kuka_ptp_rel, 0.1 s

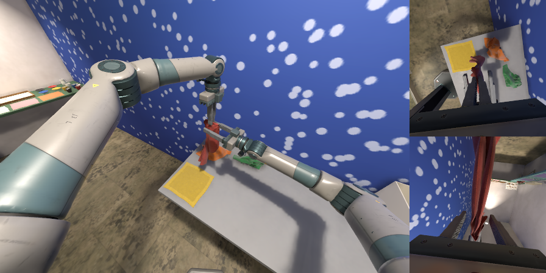R joints 50 36 -65 99 -141 0 -160, 727 4 423, 57 82 5, -82 57 1, 70. L joints 103 6 -102 61 106 -87 -71, 724 1 457, 1 0 -100, 82 -57 0, 6. Torso joints 898. Base. Head 3 40. Camera 143 3 852, 76 4 -65, 5 -100 0

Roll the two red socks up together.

L: PTP_REL {A1 0.00, A2 -0.21, A3 0.18, A4 0.63, A5 -0.08, A6 0.06, A7 0.85}
L: GRIP(5.7)
